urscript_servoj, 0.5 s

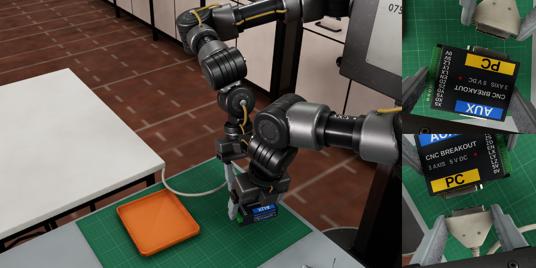R joints 72 37 -84 115 -70 -16 89, 468 -145 79, 10 33 -94, 95 -30 0, 54. L joints 85 -2 -101 77 -65 4 65, 501 -71 78, -7 -25 -97, -97 26 0, 94. Torso joints 709. Base. Camera 984 419 752, -47 -67 -57, -82 58 -1
servoj([1.2617, 0.6447, -1.4721, 2.0028, -1.2304, -0.2713, 1.5551]) # right
rq_move(130) # right
servoj([1.4781, -0.0297, -1.7554, 1.3514, -1.1380, 0.0632, 1.1273]) # left
rq_move(36) # left
set_torso([0.709])
set_base([0.000, 0.000, 0.0000])

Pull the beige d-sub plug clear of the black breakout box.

servoj([1.2561, 0.7049, -1.4655, 2.0241, -1.2258, -0.2436, 1.4819]) # right
rq_move(155) # right
servoj([1.4790, -0.0290, -1.7553, 1.3527, -1.1387, 0.0638, 1.1277]) # left
rq_move(63) # left
set_base([0.000, 0.000, -0.0001])
